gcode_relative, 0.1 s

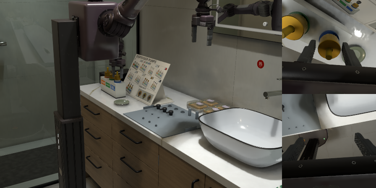R 460 -317 499, 0 0 -100, 0 -100 0, 110. L 379 535 148, 0 0 -100, 49 -87 0, 56. Base. Camera -519 -1685 746, 42 86 -29, 90 -44 0

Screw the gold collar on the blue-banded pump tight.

T2 G91 G1 X-0.1 Y-0.8 Z-0.1
